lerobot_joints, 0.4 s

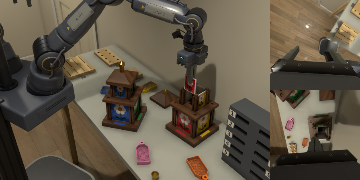R joints 35 35 -53 59 23 77 -154, 282 -698 264, 0 0 -100, 97 -25 0, 2. L joints 6 8 -10 93 -19 74 -12, 401 382 334, 0 0 -100, 0 -100 0, 110. Torso joints 580. Base. Camera -635 -1119 885, 67 49 -56, 57 -82 -4
{"right_j1.pos": 34.6, "right_j2.pos": 34.6, "right_j3.pos": -52.9, "right_j4.pos": 59.4, "right_j5.pos": 22.9, "right_j6.pos": 77.5, "right_j7.pos": -153.6, "right_grip.pos": 2, "left_j1.pos": 6.1, "left_j2.pos": 7.8, "left_j3.pos": -10.4, "left_j4.pos": 93.4, "left_j5.pos": -18.6, "left_j6.pos": 74.0, "left_j7.pos": -11.9, "left_grip.pos": 100, "t1.pos": 580.4, "forward.pos": 0.0, "left.pos": 0.0, "turn_left.pos": 0.0}

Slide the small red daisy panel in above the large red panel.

{"right_j1.pos": 34.9, "right_j2.pos": 35.1, "right_j3.pos": -52.5, "right_j4.pos": 60.3, "right_j5.pos": 23.2, "right_j6.pos": 76.1, "right_j7.pos": -153.8, "right_grip.pos": 0, "left_j1.pos": 6.1, "left_j2.pos": 7.8, "left_j3.pos": -10.4, "left_j4.pos": 93.4, "left_j5.pos": -18.6, "left_j6.pos": 74.0, "left_j7.pos": -11.9, "left_grip.pos": 100, "t1.pos": 580.4, "forward.pos": 0.0, "left.pos": 0.0, "turn_left.pos": 0.0}
